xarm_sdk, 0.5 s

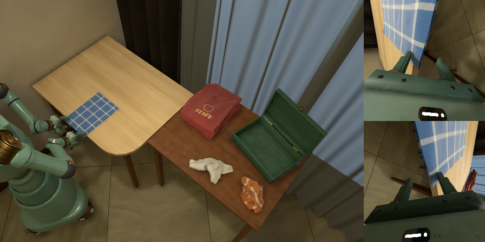R 382 -90 -15, 77 0 -64, 64 0 77, 65. L 388 79 -15, 77 0 -64, -64 0 -77, 65. Base. Camera 98 -1140 1615, 41 34 -84, 66 -75 2
right.set_servo_cartesian([382.5, -90.3, -14.7, 129.8, -0.1, 90.1])
right.set_gripper_position(504)
left.set_servo_cartesian([388.2, 78.9, -15.3, -129.8, -0.2, -90.0])
left.set_gripper_position(504)
base.move(0.0, 0.0, 0.0)

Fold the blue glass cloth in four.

right.set_servo_cartesian([393.5, -90.5, -9.5, 127.7, -0.5, 90.1])
right.set_gripper_position(427)
left.set_servo_cartesian([398.4, 78.7, -9.4, -127.8, 0.2, -89.5])
left.set_gripper_position(425)
base.move(-0.2, 0.0, 0.0)
